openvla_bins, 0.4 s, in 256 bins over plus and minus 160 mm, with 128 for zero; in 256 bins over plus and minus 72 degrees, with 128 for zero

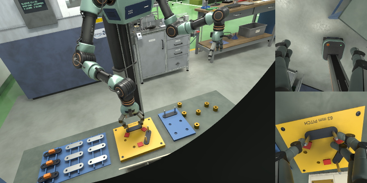R -23 171 841, 14 80 58, 98 -20 4, 60, tips 0 -43 146, 12 41 147, -12 28 146. L 497 -245 1038, 13 80 58, -67 50 -54, 126, tips 0 75 145, 12 -74 147, -12 -74 147. Base. Camera 680, -14 -80 -58

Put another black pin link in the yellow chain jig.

144 96 116 128 128 128 154 128 122 128 128 136 128 128 140 128 128 128 128 128 128 128 255 128 128 128 128 128 128 128 128 128 128 128 128
